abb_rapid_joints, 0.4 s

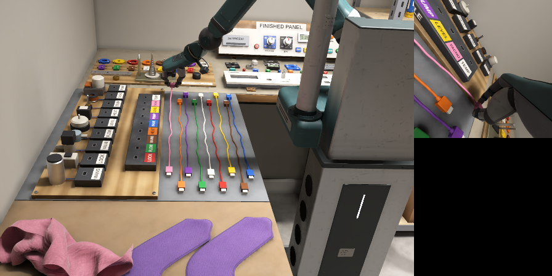R joints -61 36 109 -10 -32, 362 525 55, 38 3 -92, 8 100 6, 6, tips 15 32 125, 16 60 126, 6 45 63. Torso joints 626. Base. Camera -1002 517 608, 87 -8 -49, -6 -100 6
MoveAbsJ [-60.5,35.7,108.9,-10.1,-32.0], vmax, fine, tool0;
g_MoveTo 5.8;
Set_thumb [15.0,31.7,124.7];
Set_index [16.0,59.9,126.0];
Set_middle [6.4,45.1,63.0];
Set_torso [626.4];
Set_base [0.0,0.0,0.0];

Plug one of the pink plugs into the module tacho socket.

MoveAbsJ [-60.0,32.7,114.1,-17.9,-9.6], vmax, fine, tool0;
g_MoveTo 0.0;
Set_thumb [16.0,39.8,122.4];
Set_index [17.2,51.1,123.2];
Set_middle [6.4,45.0,64.1];
Set_base [-0.1,0.0,0.0];
